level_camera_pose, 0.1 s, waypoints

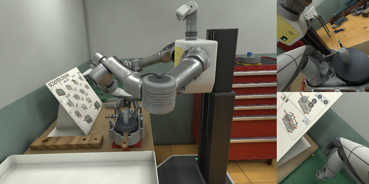R -376 371 1317, 0 100 0, -96 0 -29, 68, tips 12 9 134, 25 93 136, 7 92 135, -11 43 71. L -66 376 835, -1 100 1, -94 -1 -33, 39, tips 14 -23 134, 26 -78 135, 7 -79 135, -11 -47 60. Base. Camera 1243, -1 30 96, 100 4 0
R406593579500600500404500471068t500500500i500500500m500500500r500500500 L484594459499600501406499467039t500500500i500500500m500500500r500500500 B500500500

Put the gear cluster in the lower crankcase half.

L484595459500600500406500467025t501462487i497521494m499519494
